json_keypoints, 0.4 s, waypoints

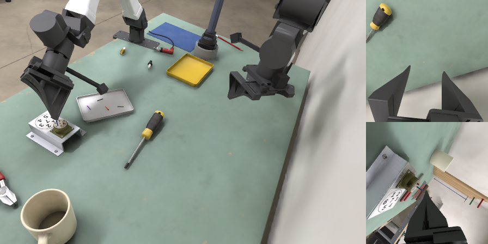R 649 -227 92, 90 24 -35, 9 70 71, 0. L 428 182 166, 10 -4 -99, -64 76 -10, 75. Camera 974 135 555, -69 -12 -71, -32 94 15
{"right": {"points": [540.8, -256.4, 134.9, 648.3, -234.4, 85.2, 650.1, -220.4, 99.5]}, "left": {"points": [416.1, 186.9, 285.5, 397.7, 218.2, 161.7, 458.6, 145.8, 170.8]}}

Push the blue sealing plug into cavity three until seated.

{"right": {"points": [537.6, -247.9, 124.7, 650.1, -229.8, 85.7, 654.2, -225.2, 104.7]}, "left": {"points": [416.2, 186.8, 285.5, 397.8, 218.2, 161.7, 458.5, 145.7, 170.8]}}
